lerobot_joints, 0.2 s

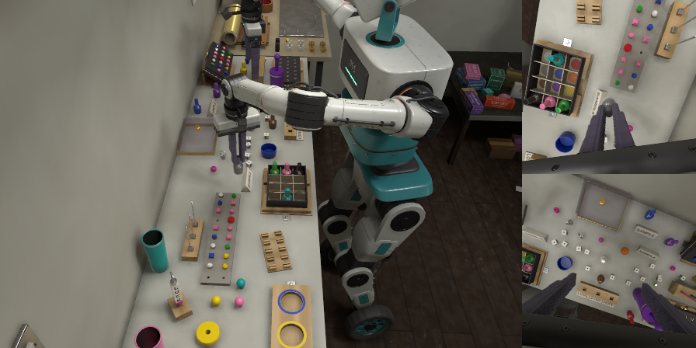R joints 124 71 -108 115 -74 98 -137, 379 -340 261, 0 0 -100, 0 -100 0, 128. L joints 106 7 -114 82 -71 71 -10, 478 2 139, 1 0 -100, 98 21 1, 14. Torso joints 386. Base. Camera 578 1018 1029, -12 -72 -69, -99 17 0
{"right_j1.pos": 124.1, "right_j2.pos": 71.4, "right_j3.pos": -108.3, "right_j4.pos": 115.2, "right_j5.pos": -74.3, "right_j6.pos": 98.4, "right_j7.pos": -136.7, "right_grip.pos": 100, "left_j1.pos": 105.6, "left_j2.pos": 7.2, "left_j3.pos": -113.9, "left_j4.pos": 81.7, "left_j5.pos": -71.1, "left_j6.pos": 71.1, "left_j7.pos": -9.8, "left_grip.pos": 11, "t1.pos": 386.3, "forward.pos": 0.0, "left.pos": 0.0, "turn_left.pos": 0.0}

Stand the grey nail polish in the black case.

{"right_j1.pos": 124.2, "right_j2.pos": 71.4, "right_j3.pos": -108.3, "right_j4.pos": 115.3, "right_j5.pos": -74.3, "right_j6.pos": 98.4, "right_j7.pos": -136.7, "right_grip.pos": 100, "left_j1.pos": 109.3, "left_j2.pos": 12.8, "left_j3.pos": -113.6, "left_j4.pos": 96.2, "left_j5.pos": -72.2, "left_j6.pos": 69.7, "left_j7.pos": -3.9, "left_grip.pos": 0, "t1.pos": 386.2, "forward.pos": 0.0, "left.pos": 0.0, "turn_left.pos": 0.0}
